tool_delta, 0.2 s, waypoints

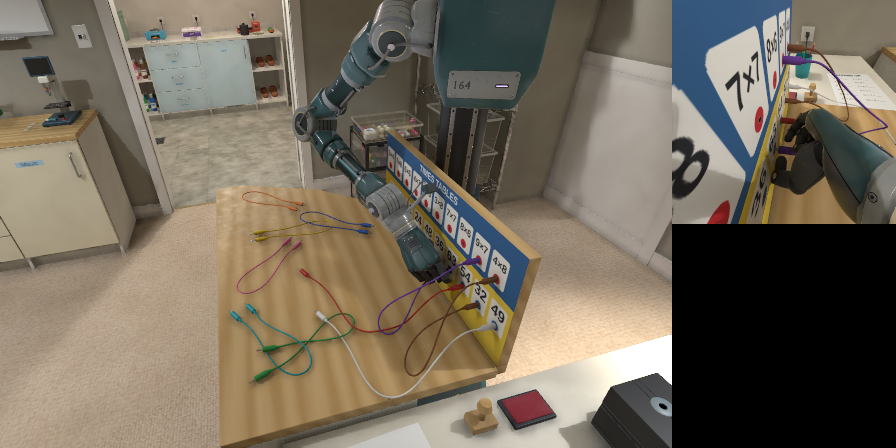R 236 614 706, 59 81 6, 10 0 -99, 13, tips 17 27 106, 17 67 108, 6 43 72, -10 40 67, -21 39 60. Base. Camera 689, -2 55 84, 100 4 0

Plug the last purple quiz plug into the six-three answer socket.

R492500497504500494499t500501500i500499500m500500504r500500501l500500500
